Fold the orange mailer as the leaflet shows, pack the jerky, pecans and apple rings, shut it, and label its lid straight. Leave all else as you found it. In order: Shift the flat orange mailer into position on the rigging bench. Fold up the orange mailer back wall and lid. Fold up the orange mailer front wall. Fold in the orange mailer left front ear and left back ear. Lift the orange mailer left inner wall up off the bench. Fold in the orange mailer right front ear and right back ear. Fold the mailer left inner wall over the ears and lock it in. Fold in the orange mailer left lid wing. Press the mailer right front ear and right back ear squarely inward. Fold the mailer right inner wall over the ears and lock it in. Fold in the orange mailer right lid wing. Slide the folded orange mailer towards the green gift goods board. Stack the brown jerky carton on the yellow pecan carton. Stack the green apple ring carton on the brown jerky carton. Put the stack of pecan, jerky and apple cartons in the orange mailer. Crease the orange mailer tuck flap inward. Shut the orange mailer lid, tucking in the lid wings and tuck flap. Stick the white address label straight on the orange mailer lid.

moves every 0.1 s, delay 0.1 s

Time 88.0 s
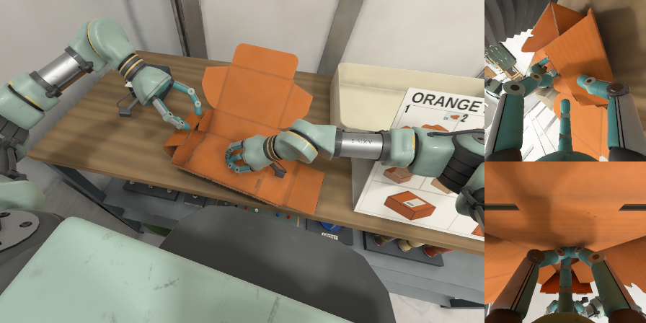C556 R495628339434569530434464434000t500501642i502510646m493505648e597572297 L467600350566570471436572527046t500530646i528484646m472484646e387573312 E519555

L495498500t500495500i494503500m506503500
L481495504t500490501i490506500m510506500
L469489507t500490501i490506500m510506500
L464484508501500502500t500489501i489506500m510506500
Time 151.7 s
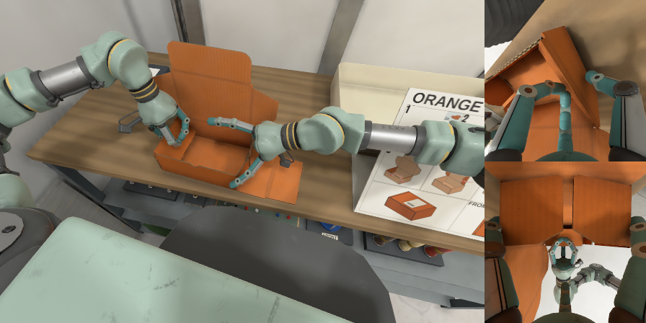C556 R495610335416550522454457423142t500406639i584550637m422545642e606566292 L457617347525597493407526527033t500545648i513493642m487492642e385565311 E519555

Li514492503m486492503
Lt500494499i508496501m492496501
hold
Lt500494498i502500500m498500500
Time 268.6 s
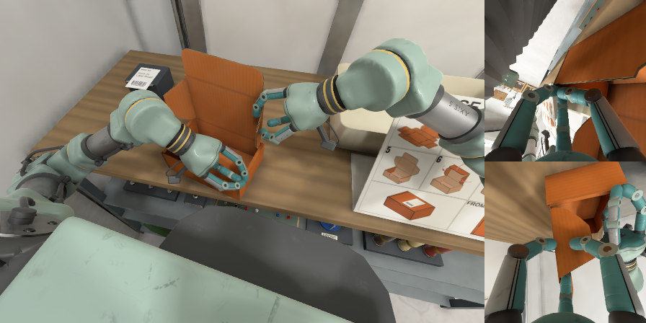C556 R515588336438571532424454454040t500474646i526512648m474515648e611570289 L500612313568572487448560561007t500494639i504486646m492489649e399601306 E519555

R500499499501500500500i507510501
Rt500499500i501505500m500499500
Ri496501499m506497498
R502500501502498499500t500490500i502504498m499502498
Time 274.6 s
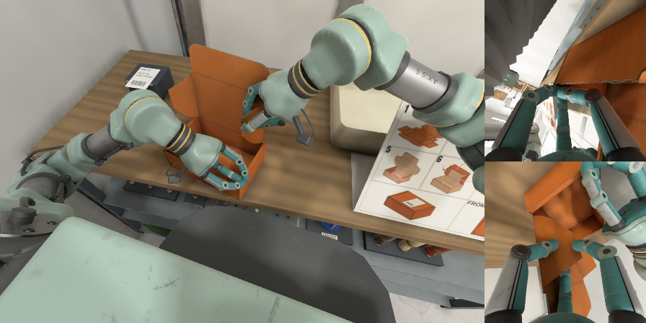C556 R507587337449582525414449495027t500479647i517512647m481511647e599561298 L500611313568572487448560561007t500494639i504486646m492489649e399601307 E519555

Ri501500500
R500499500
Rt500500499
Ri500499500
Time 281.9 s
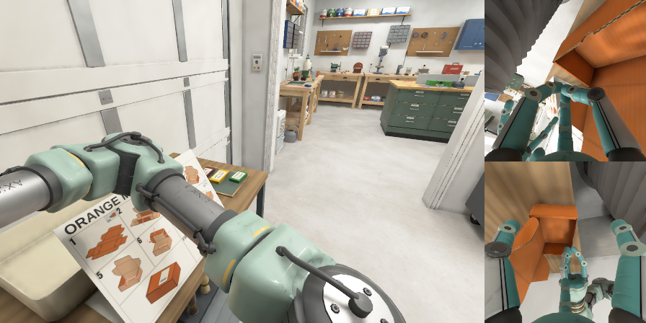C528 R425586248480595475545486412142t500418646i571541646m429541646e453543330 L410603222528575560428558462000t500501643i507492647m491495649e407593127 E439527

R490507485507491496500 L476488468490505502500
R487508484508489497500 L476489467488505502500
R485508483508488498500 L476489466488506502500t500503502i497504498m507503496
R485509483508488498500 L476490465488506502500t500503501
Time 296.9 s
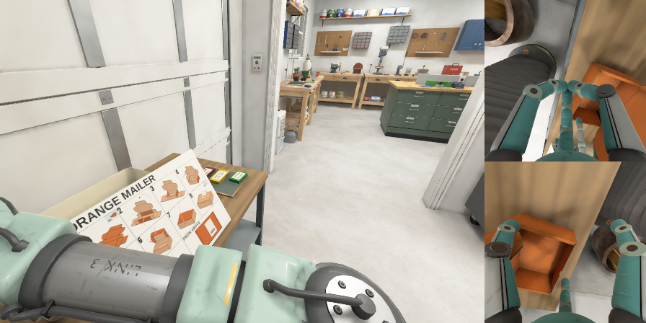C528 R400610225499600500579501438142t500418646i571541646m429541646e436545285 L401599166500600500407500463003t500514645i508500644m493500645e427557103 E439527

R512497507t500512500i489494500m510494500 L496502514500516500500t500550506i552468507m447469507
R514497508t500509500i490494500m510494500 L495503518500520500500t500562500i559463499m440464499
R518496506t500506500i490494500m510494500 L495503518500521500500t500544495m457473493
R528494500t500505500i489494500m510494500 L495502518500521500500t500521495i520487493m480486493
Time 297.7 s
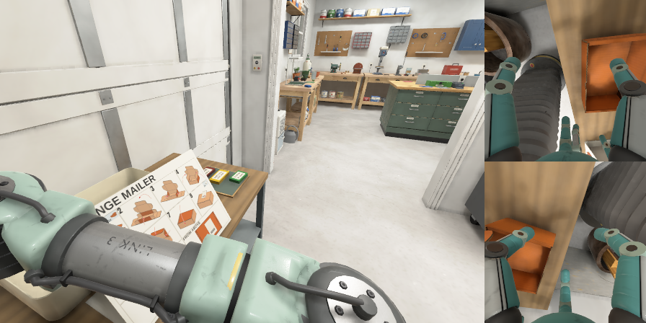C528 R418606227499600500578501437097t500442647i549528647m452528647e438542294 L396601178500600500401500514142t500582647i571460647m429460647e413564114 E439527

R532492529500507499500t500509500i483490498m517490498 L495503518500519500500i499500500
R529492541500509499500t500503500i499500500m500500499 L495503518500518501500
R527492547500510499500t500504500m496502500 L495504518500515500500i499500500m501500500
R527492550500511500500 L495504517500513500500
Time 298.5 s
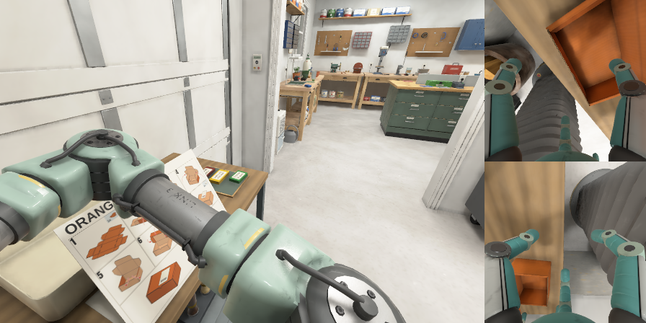C528 R438601259499600500560500420091t500446647i546527647m454527646e453540327 L391605190500600500412500547142t500580647i570460647m430460647e403567125 E439527

R526492550501511500500 L494506515
R526492550501511500500 L495506515
R526492550501511500500 L495506515
R526492549500511500500 L494506514
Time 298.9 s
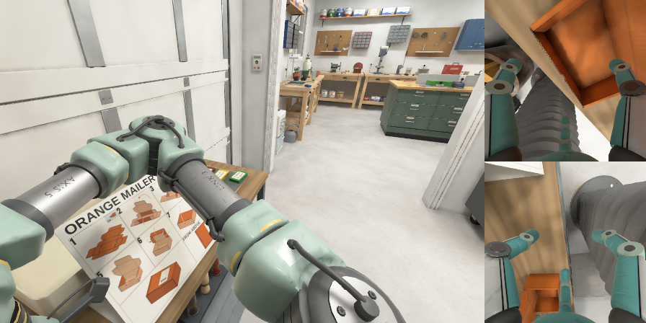C528 R446599278499600501548501412091t500446647i546527647m454527646e468539344 L388608196500600500412500548142t500580647i570460647m430460647e399569129 E439527

R526492550500511500500 L494507515
R527492550500510499500 L494507515
R527492550500510499500 L494506515
R526493549500511500500 L494506514
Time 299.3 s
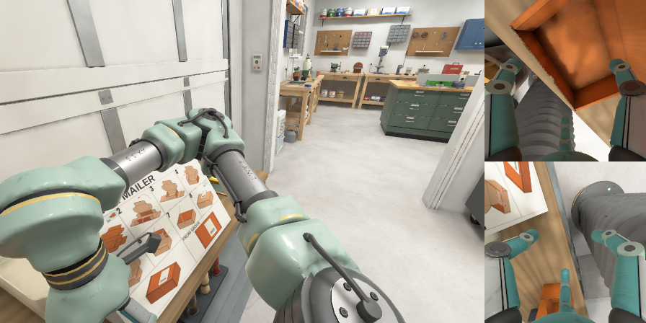C528 R454596294499600500537500407091t500446647i546527647m454527646e484539355 L386611200500600500412500548142t500580647i570460647m430460647e397571133 E439527

R526493549501511500500 L495505512
R526492549501511500500 L497503507
R523493543501509500500
R514495526500506500500 L501499500
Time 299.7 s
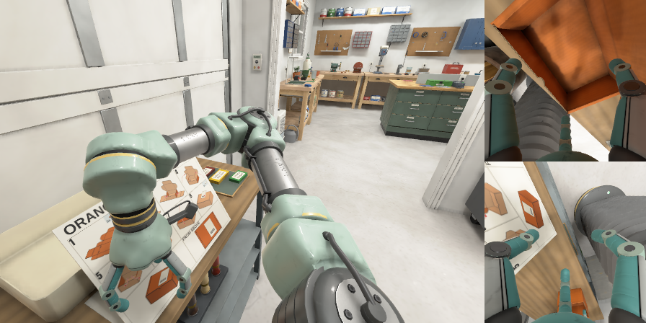C528 R463594313499600500524500403091t500446647i546527647m454527646e508541363 L383613204500600500412500548142t500580647i570460647m430460647e394572137 E439527

R506498509
hold
hold
hold
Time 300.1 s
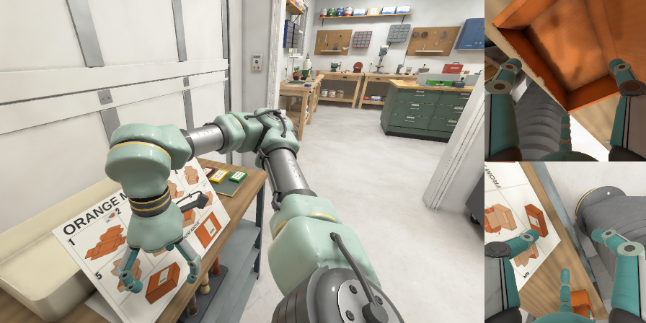C528 R465593317499600500520500402091t500446647i546527647m454527646e517542365 L383613204500600500412500548142t500580647i570460647m430460647e394572137 E439527

hold
R501498499 L502498499
hold
R500499499
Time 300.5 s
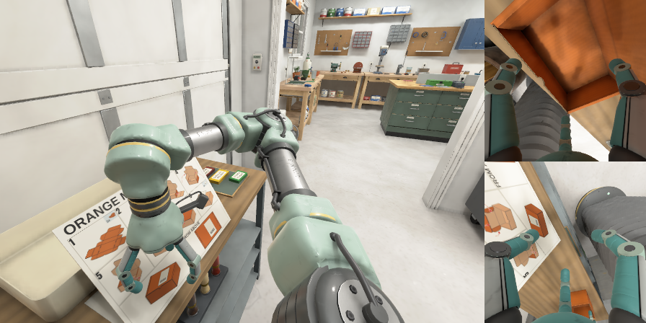C528 R465593317499600500520500402091t500446647i546527647m454527646e516542365 L383613204500600500412500548142t500580647i570460647m430460647e394572137 E439527

hold
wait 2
L498507500
L495516500
L495524500
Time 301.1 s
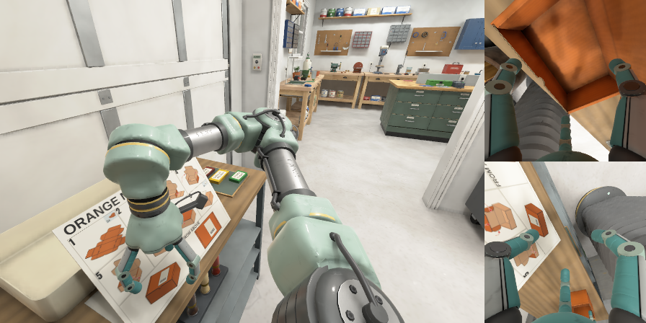C528 R465593317499600500520500402091t500446647i546527647m454527646e516542365 L383613204499600500412499548142t500580647i570460647m430460647e394573137 E439527

L497526500
L499527500
L500527500
L501527500
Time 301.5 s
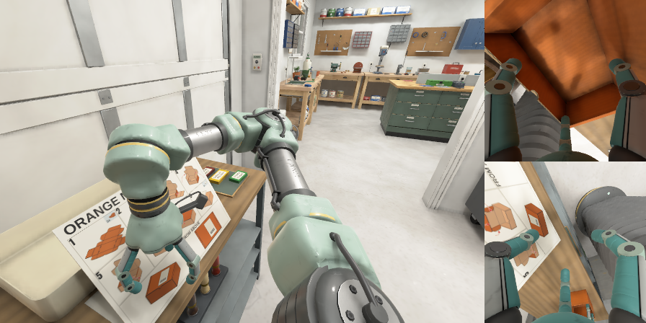C528 R465593317500600500520500402091t500446647i546527647m454527646e516542365 L381625204500600500412500548142t500580647i570460647m430460647e396579137 E439527

L502526500
L502522502
L503517504
L505510506500499500500
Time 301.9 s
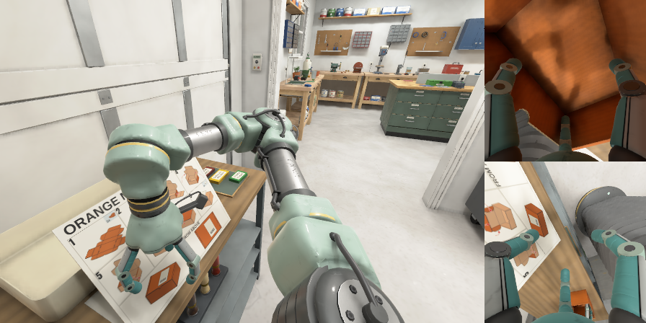C528 R465593317499600500520500402091t500446647i546527647m454527646e516542365 L382634205500600500412500548142t500580647i570460647m430460647e397584137 E439527

L507504509500498500500
L510500513500497500500
L512498517500496500500
L514498521500494500500
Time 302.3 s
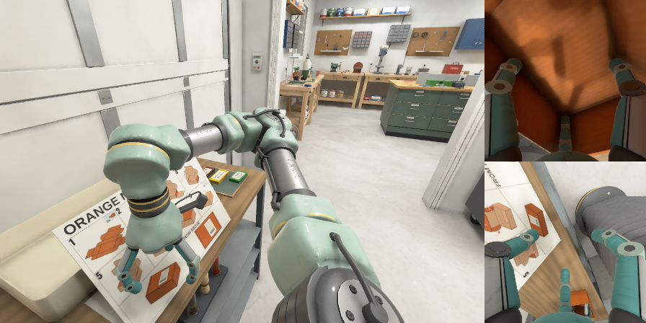C528 R465593317499600500520500402091t500446647i546527647m454527646e516542365 L384636208500600500411500546142t500580647i570460647m431460647e396585139 E439527

L515498523500493500500
L515499525501493500500
L515499525501493500500
L515499524500493500500e492504526
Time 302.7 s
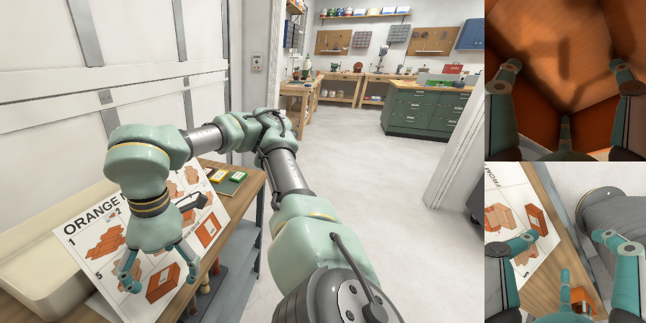C528 R465593317500600500520500402091t500446647i546527647m454527646e516542365 L389636218500600500407500538142t500580647i570460647m431460647e393589149 E439527

L515498524500492500500e491499527
L515498524500492500500e491496527
L515499524500492500500m500500499e492497528
L515499524500493500500e493497529
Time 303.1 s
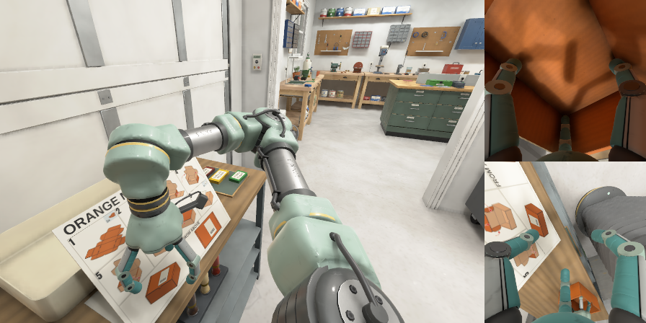C528 R465593317500600500520500402091t500446647i546527647m454527646e516542365 L394636226500600500404500529142t500580647i570460647m431460647e390588156 E439527

L515499524500493500500e494499528
L515499524500493500500e495499529
L514498522501493500500e496497527
L509495513501495500500e497495517
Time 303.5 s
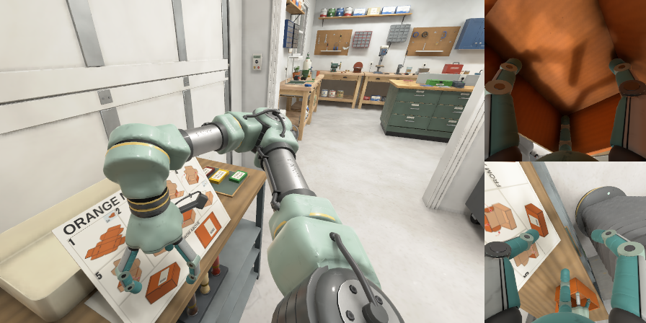C528 R465593317499600500520500402091t500446647i546527647m454527646e516542365 L399636235500600500402500520142t500580647i570460647m431461647e387588167 E439527

L504490503
L501479497
L500468497
L500461498
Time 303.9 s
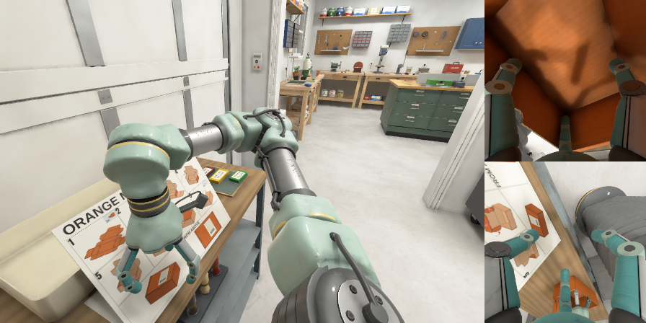C528 R465593317499600500520500402091t500446647i546527647m454527646e516541365 L401633238500600500401500515142t500580647i570460647m431461646e386585170 E439527

L501461499
L502461499
L501463499
L501474498
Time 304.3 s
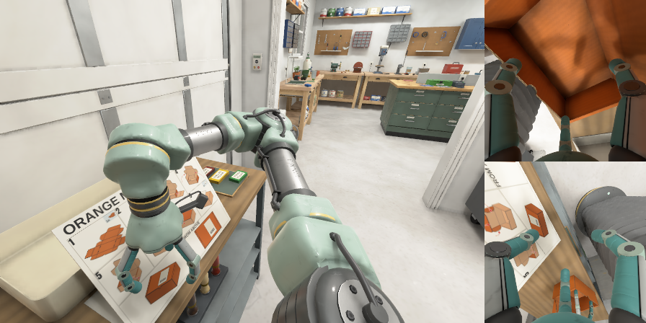C528 R465593317499600500520500402091t500446647i546527647m454527646e516541365 L401619238500600501401500516142t500580647i570460647m431460646e384575172 E439527

hold
L501497499
hold
hold
hold
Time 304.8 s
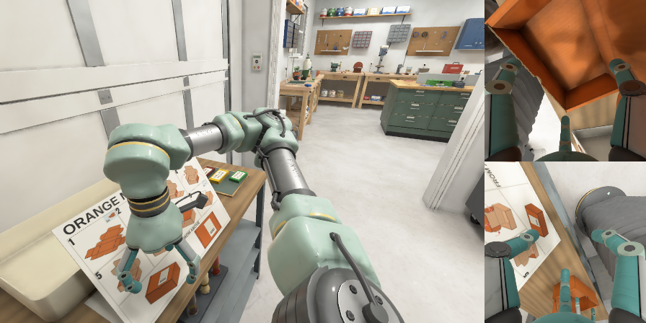C528 R465593317499600500520500402091t500446647i546527647m454527646e516542365 L401612238500600500401500516142t500580647i570460647m431460646e383571172 E439527

hold
L500499499
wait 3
L511495491500499500500t500495500i496502500m505503500
L520490483500498500500
L524487475500496500500t500496500m505502500
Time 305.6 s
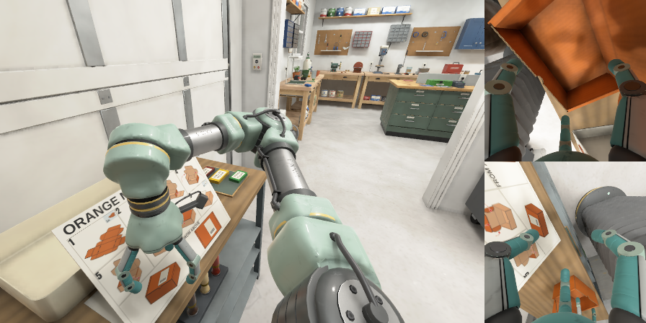C528 R465593317499600500520500402091t500446647i546527647m454527646e516541365 L403612236500600500401500515138t500578647i567462647m434462647e383571172 E439527

L520488471500494500500t500497500i497501499m504502500
L512491462500490500500t500497500i497502500m505502500
L503493455500486500500t500497500i497502500m504503500
L496495449499483500500t500497500i496502500m504503500
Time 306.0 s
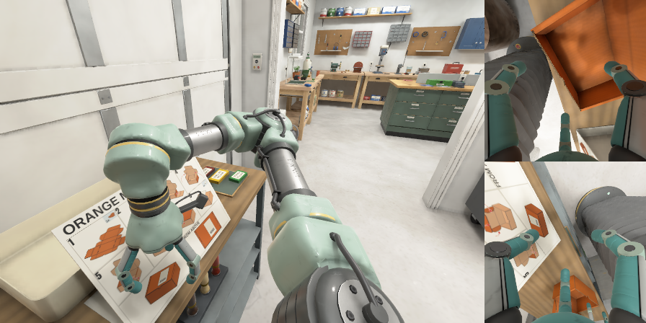C528 R465593317499600500520500402091t500446647i546527647m454527646e516541365 L409608225499600501400499506127t500573647i563464647m440465647e384570165 E439527

L494496446499482499500t500497500m504503500
L493496445500482499500t500497500i496502500m505502500
L493496445500481500500t500497500i497502500m505502500e528500437
L493496445500481500500t500497500i496502500m505502500
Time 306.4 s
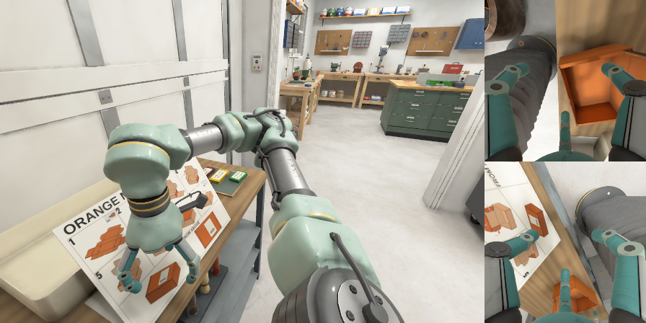C528 R465593317499600500520500402091t500446647i546527647m454527646e516542365 L407607205500600501402500482118t500569647i559466647m445468646e391570143 E439527

L494496449499483500500t500497500i496502500m504503500
L495496466499488500500t500497500i496502500m504503500
L498498484t500496500i496502500m504503500
L500499497t500496500i496502500m505503500
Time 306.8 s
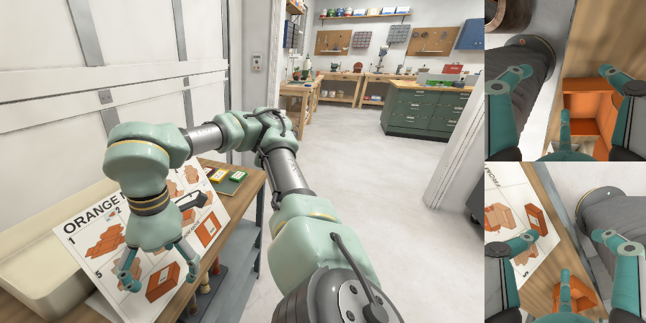C528 R465593317499600500520500402091t500446647i546527647m454527646e516541365 L405605189500600500407500463108t500565647i554468647m450471646e403567123 E439527

Lt500496500i496502500m505503500
Lt500496500i496502500m505503500
Lt500496500i496503500m505503500
Lt500496500i496503500m505502500
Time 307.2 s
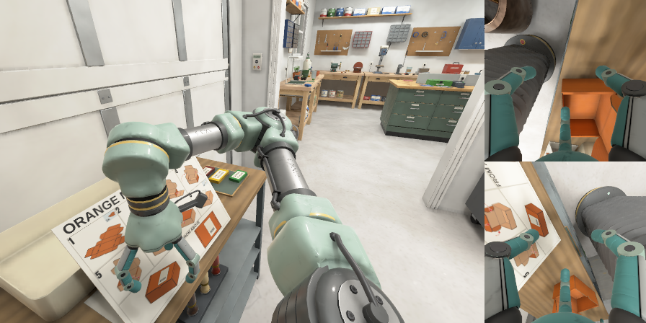C528 R465593317500600500520500402091t500446647i546527647m454527646e516541365 L405605189500600500407500463095t500559647i549471647m456475646e404567122 E439527

Lt500496500i496503500m505502500
Lt500496500i496502500m504503500
L501499501t500496500i496502500m504503500
Lt500496500i496502500m504503500
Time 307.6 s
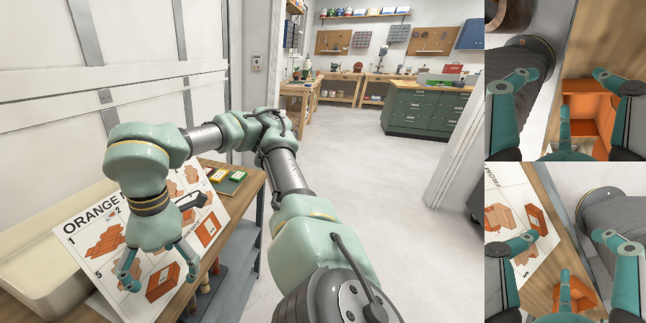C528 R465593317499600500520500402091t500446647i546527647m454527646e516541365 L405605189500600500407500463085t500555647i545474647m461477646e404567122 E439527

Lt500496500i496502500m504502500
Lt500496500i496503500m504502500
Lt500496500i496503500m504502500
Lt500495500i496503500m504502500
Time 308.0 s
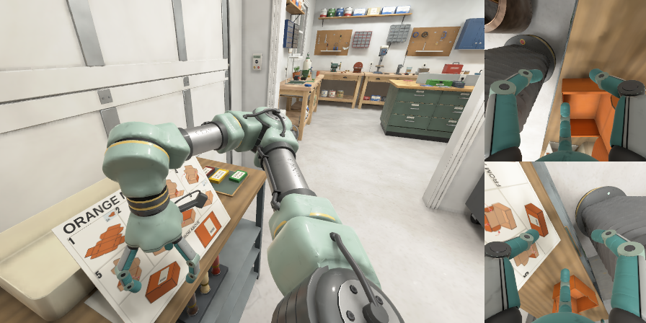C528 R465593317499600500520500402091t500446647i546527647m454527646e516541365 L405605189500600500407500463074t500549647i540477647m466480647e404567122 E439527

R501496499e498495500 L501496499t500495500i496502500m504502500e500497500
R501490499e498489500 L501490499t500495500i495502500m504502500e500492500
R501482500e498482500 L501482500t500495500i495502500m504503500e499483500
R501476500e498476500 L502476500t500495500i495503500m504503500e499476501
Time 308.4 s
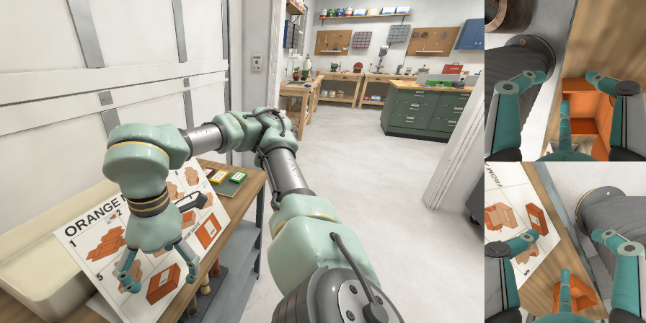C528 R465593317500600500520500402091t500446647i546527647m454527646e516541365 L405606189500600500407500463063t500543647i535479647m470483647e404568122 E439527

R501469500e499472499 L502469500t500494500i495503500m504502500e499472501
R501466500e498470499 L502466500t500494500i495503500m504502500e498471502
R502468499e498472499 L501468500t500494500i495503500m504502500e499472502
R501471499e498473500 L501471500t500494500i495503500m504502500e499473501
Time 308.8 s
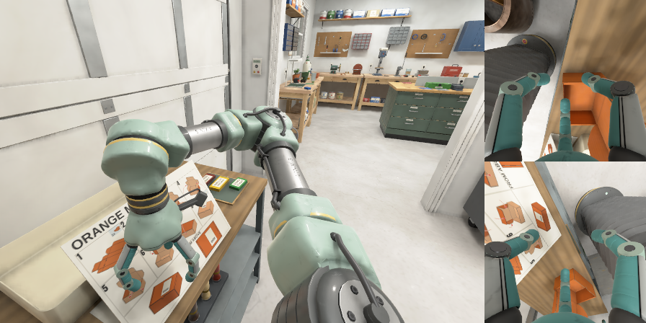C528 R465591317499600500520500402091t500446647i546527647m454527646e516542365 L405604189500600500407500463051t500537647i530482647m474485647e404568122 E439527

R501474500e498474500 L501473499t500494500i495503500m504502500e500474500
R501474500e498474500 L501473499t500494500i495503500m504502500e500475500
R502473500e499473500 L501473499t500494500i495503500m504502500e500474500
R502475499e498474500 L501475500t500494500i495503500m504503500e500475500
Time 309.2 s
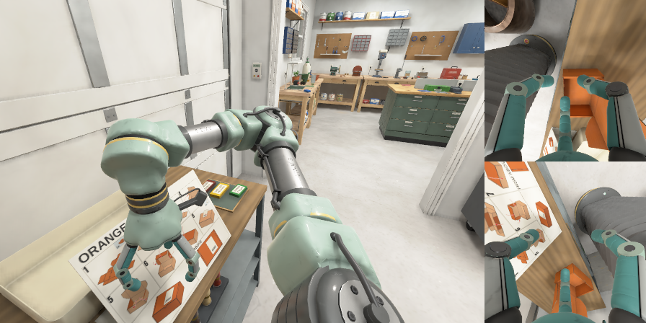C528 R465592317500600500520500402091t500446647i546527647m454527646e516542365 L405604189500600500407500463038t500529647i524486647m479488647e404568122 E439527

R501480500e498478500 L501480500t500494500i495503500m504503500e501478500
R501489500 L501489500t500494500i495503500m504503500e500486500
Lt500494500i495503500m504502500e500494499
Lt500494500i495503500m504502500
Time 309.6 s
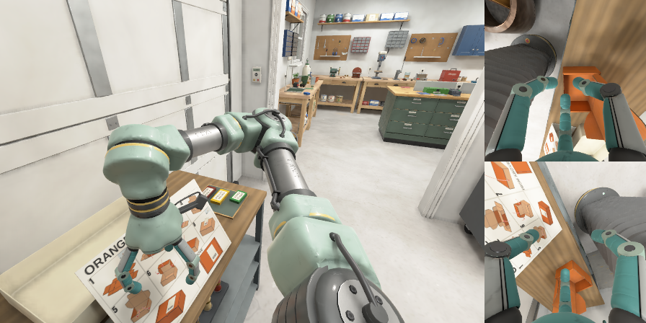C528 R465594317499600500520500402091t500446647i546527647m454527646e516542365 L405606189500600500407500463025t500522647i519489647m483491647e404568122 E439527

Lt500494500i495503500m505502500
Lt500494500i495503500m505502500
Lt500494500i495503500m505503500
Lt500494500i495503500m505503500
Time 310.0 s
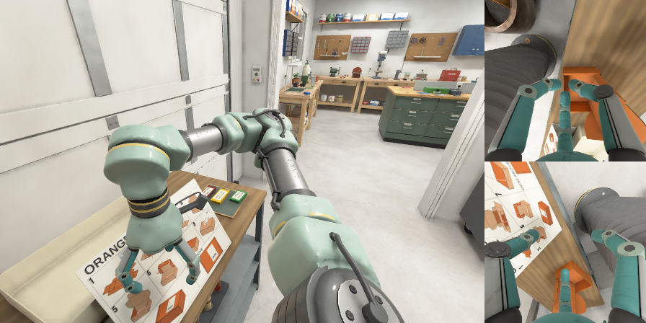C528 R465594317500600500520500402091t500446647i546527647m454527646e516542365 L405606189500600500407500463012t500514647i513492647m489493647e404567122 E439527

Lt500494500i495503500m505503500
Lt500494500i495503500m505503500
Lt500495499i494503499m505503499 B500497501
Lt500494497i492505496m507505496 B500491504
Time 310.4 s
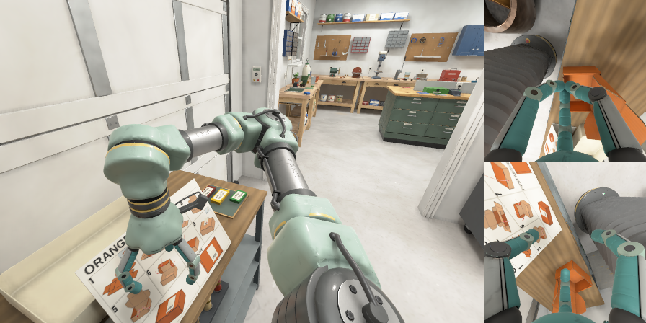C528 R465594317500600500520500402091t500446647i546527647m454527646e516542365 L405606189500600500407500463001t500508648i508495648m493496648e404567122 E439527

Lt500493497m508505496 B499482508
R503499503500500500500 Lt500495497i494504496m506504496 B498473511
Lt500495498m506504497 B498465514
B499458517
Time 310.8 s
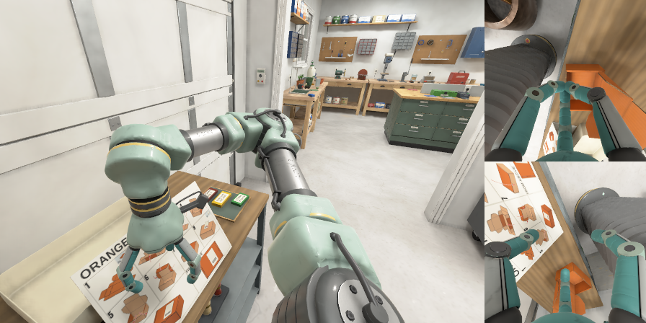C528 R466593318500600501520501402091t500446647i546527647m454527646e517542365 L406606190500600500407500463000t500507647i507496647m494496647e403568123 E439527

B499451521
B498445523
B498441525
B498438526
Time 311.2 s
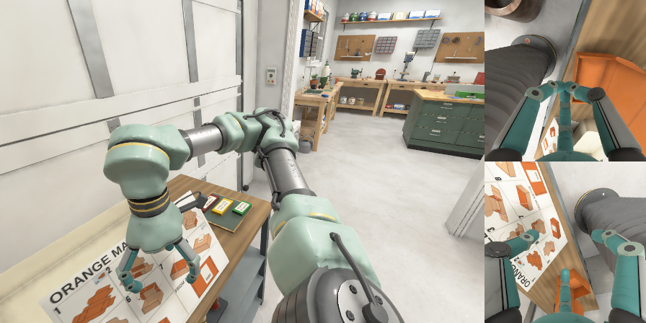C528 R465593317500600501520501402091t500446647i546527647m454527646e516542366 L405606189500600500407500463000t500507647i507496647m494496648e404568123 E439527

Li494503497m506503497 B498435527
L502498500 B498433528
B498433528
B498434528
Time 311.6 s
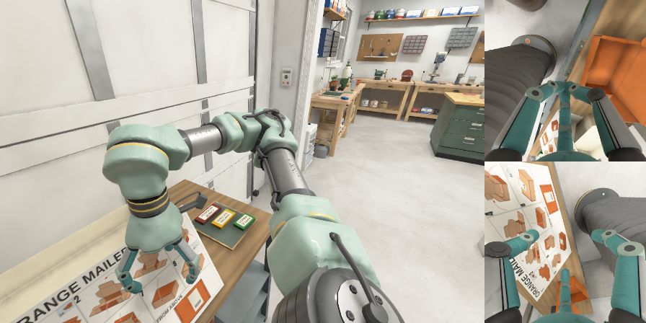C528 R465593317500600501520501402091t500446647i546527647m454527646e515542362 L405606189500600500407500463000t500507647i507496647m494496648e401567120 E439527

B498435527
B498438526
Lt500496498 B498443524
Lm505503497 B499449521
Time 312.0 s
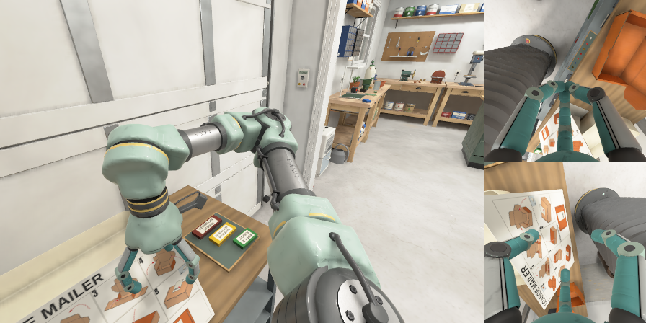C528 R465593317500600500520500402091t500446647i546527647m454527646e515541362 L405606189500600500407500463000t500507647i507496647m494496648e401567120 E439527

B499455519
B498462516
B498469513
B499477510
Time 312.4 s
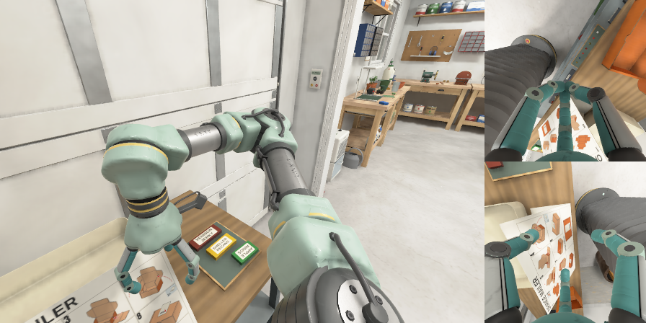C528 R465594317500600500520500402091t500446647i546527647m454527646e515541362 L405606188500600499407500463000t500507647i507496647m494496648e402567120 E439527

B500486506
hold
hold
L499500497
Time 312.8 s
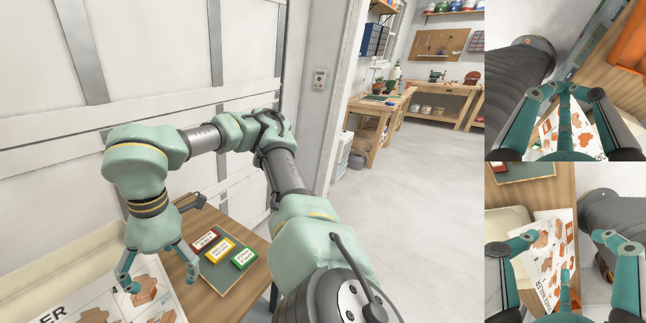C528 R465593317500600500520500402091t500446647i546527647m454527646e515541364 L405606188500600500407500463000t500507647i507496647m494496648e404567121 E439527

hold
hold
hold
Lm505502497
